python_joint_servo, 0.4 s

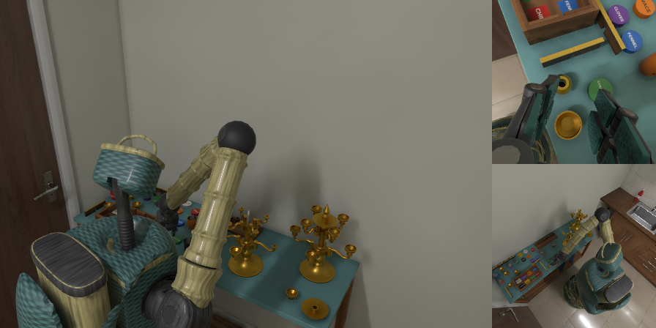R joints 144 -7 61 128 -94 -21 77, 402 291 104, 20 42 -89, 89 -45 -1, 46. Torso joints 517. Camera -463 -869 1174, 68 57 -46, 66 -75 4
arm.servo_j([2.522, -0.130, 1.073, 2.228, -1.645, -0.367, 1.339])
arm.gripper.move(0.046)
torso.move(0.517)

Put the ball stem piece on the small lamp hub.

arm.servo_j([2.476, -0.227, 1.165, 2.055, -1.110, -0.699, 1.385])
